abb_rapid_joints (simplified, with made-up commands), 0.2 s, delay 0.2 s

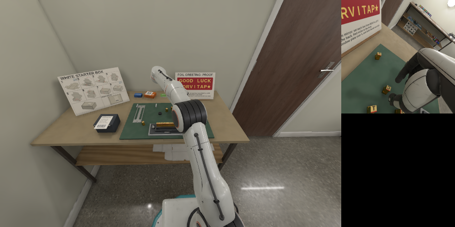R joints -17 42 54 -79 118 68, 733 49 78, 0 -7 -100, 0 -100 7, 18, tips 21 39 176, 22 94 178, 9 62 105, -14 57 94, -30 56 85. Torso joints 313. Base. Head -3 40. Camera 28 153 590, 77 -3 -64, -4 -100 0
MoveAbsJ [-17.0,42.2,54.4,-78.7,118.0,67.8], v10, fine, tool0;
g_MoveTo 17.7;
Set_thumb [20.9,39.2,176.2];
Set_index [21.7,94.5,178.2];
Set_middle [9.2,61.9,105.2];
Set_ring [-14.1,57.4,93.7];
Set_little [-30.1,55.8,84.6];
Set_torso [313.2];
Set_base [0.0,0.0,0.0];
Set_head [-2.5,39.9];

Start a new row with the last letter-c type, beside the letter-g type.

MoveAbsJ [-16.8,42.7,54.5,-78.4,116.7,68.2], v20, fine, tool0;
g_MoveTo 17.6;
Set_thumb [21.0,39.1,176.2];
Set_index [20.9,93.7,178.1];
Set_middle [9.2,62.0,105.1];
Set_ring [-14.1,57.3,93.1];
Set_little [-30.0,55.8,84.3];
Set_base [0.2,0.1,0.0];
